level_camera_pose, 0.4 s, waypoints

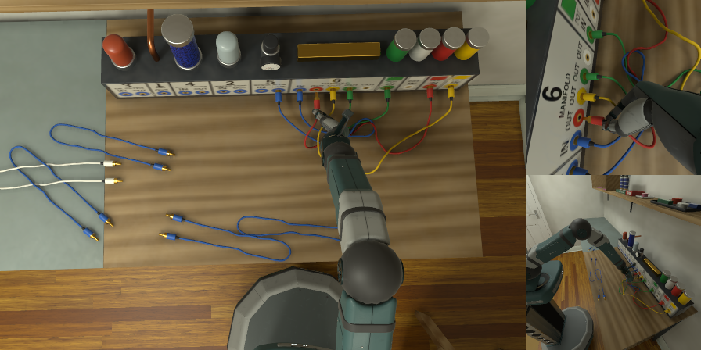R 156 1229 321, -50 51 71, 66 74 -7, 0, tips 15 36 125, 17 52 126, 6 45 63. Base. Camera 1276, 1 99 13, 100 -1 0
R539807330450551571566574493000t500500500i500500500m500500500 B500500500

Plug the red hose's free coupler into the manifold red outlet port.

R539807333450550571566575493000t501518494i503484494
